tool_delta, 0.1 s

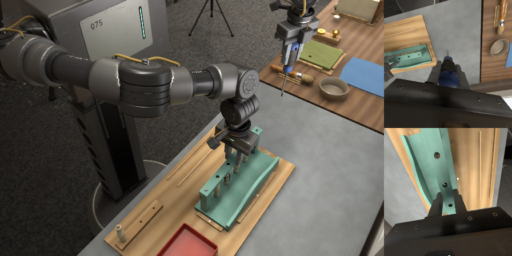R 106 790 602, 0 100 1, -79 0 61, 25. L 279 603 828, 0 100 0, 89 -1 46, 32. Base. Camera 925, -1 74 67, 100 2 0

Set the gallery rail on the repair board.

R500501498500500500475 L500500500500500500468
